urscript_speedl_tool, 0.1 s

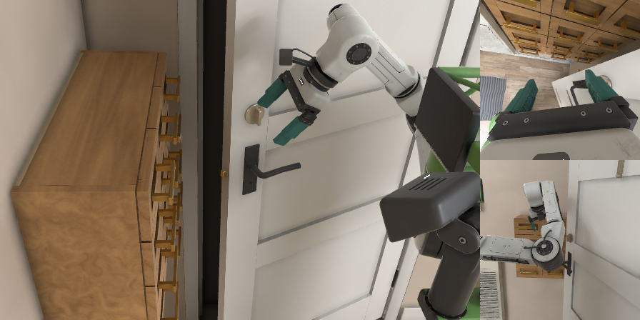R 91 505 898, -59 80 10, -30 -33 90, 94. Camera 1748, 2 56 83, 100 -4 0

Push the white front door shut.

speedl(in_tool([-0.111, 0.200, 0.006, -0.19, -0.29, -0.09]), a=5)
rq_move(0)
